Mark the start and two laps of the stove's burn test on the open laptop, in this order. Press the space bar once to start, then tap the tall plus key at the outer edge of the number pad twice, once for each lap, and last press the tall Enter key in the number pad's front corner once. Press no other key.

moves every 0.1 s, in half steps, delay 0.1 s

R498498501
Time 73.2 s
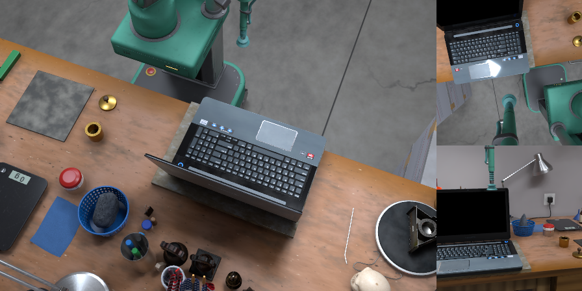C564 R510740439500600500407500538040e450679513

R504510488497500502500
R514532470492500503500
R524552452489500505500
R529562440484500505500
R531568436483500506500
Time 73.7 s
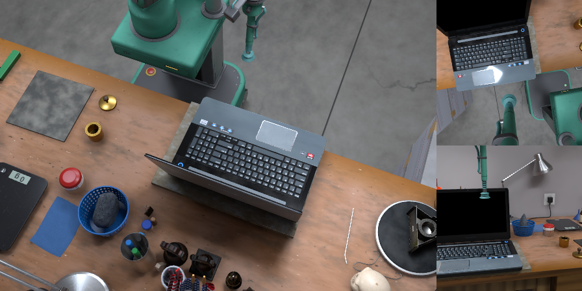C564 R515751429496600492407500538040e455680508

R529568437483500506500
R528570438482500504500
R526572439482500504500
R522574441482500504500
R521576442483500506500
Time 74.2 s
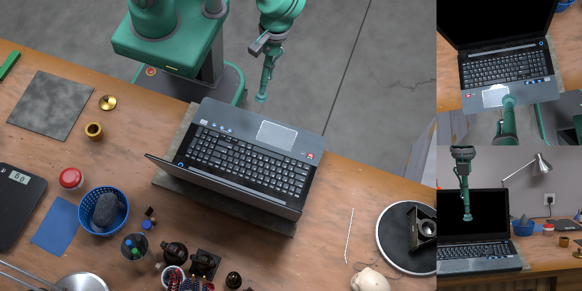C564 R523771412490597477408499538040e465685499

R517578445483500506500
R517582447482498504500
R511584453482498504500
R507586458482500504500
R502578466484500505500
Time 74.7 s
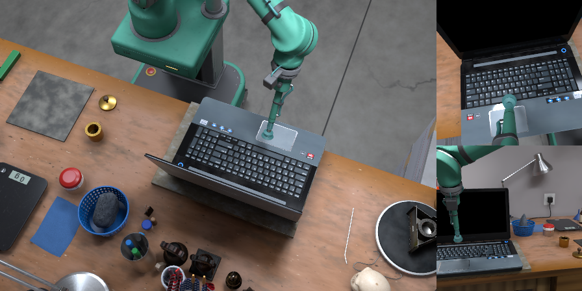C564 R527795398484591462408499538040e475691490

R498558478488498503500
R495532489491498501500
R496512498
hold
R498496501
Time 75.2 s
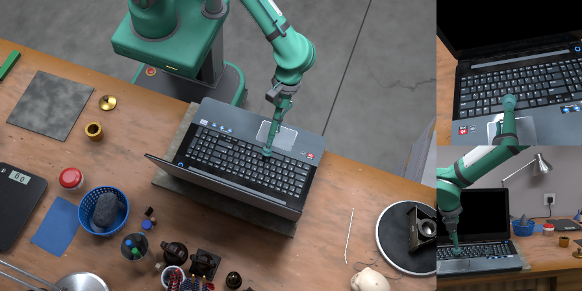C564 R527804395483588456407500537040e478694488

hold
hold
hold
R496494500
hold
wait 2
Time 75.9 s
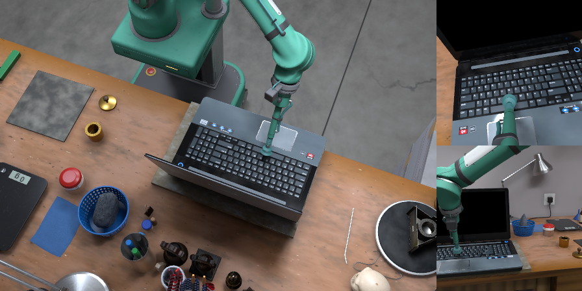C564 R527803395483588456407500537040e478694489

R501512497
R503524493
R500526493
R497520495500502500500
R495518496
R495516496
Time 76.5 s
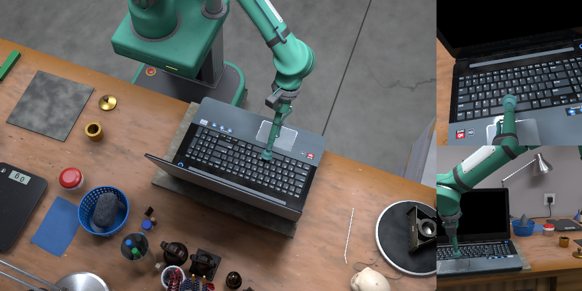C564 R527809393482588457408500538040e480696486

R498504501
R499490506
R500482507
R495478508501500502500
R480468513508504505500
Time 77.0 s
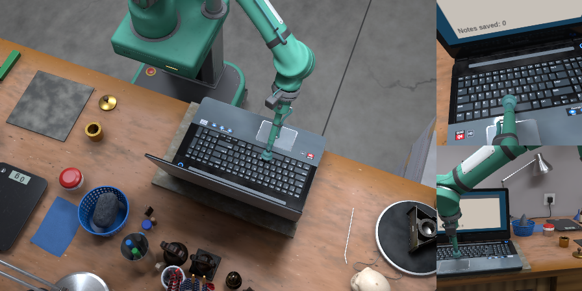C564 R527807393482588457408500538040e479695487

R458458519517506508500
R432462523525510510500
R413472523528512511500
R405484521529512513500
R402490521529512513500
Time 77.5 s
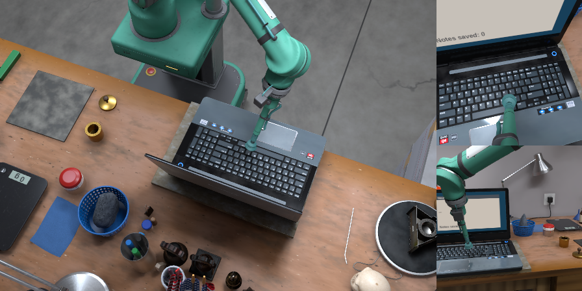C564 R510799399472593476411485544040e473693485

R402496521529512513500
R401500519527512514500
R403506518528512515500
R406510519529512513500
R422516515523510511500
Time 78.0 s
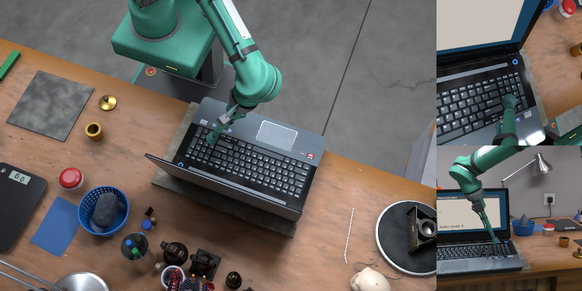C564 R484800404461592506419462546040e468696476

R444520511518508510500
R472514508
R490504504504502502500
hold
hold
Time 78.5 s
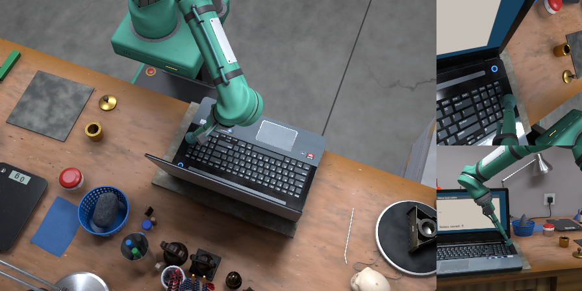C564 R474803406457588518424453545040e467699471

R494510501498498501500
R492522503
R493524504
R493520504
R492518503
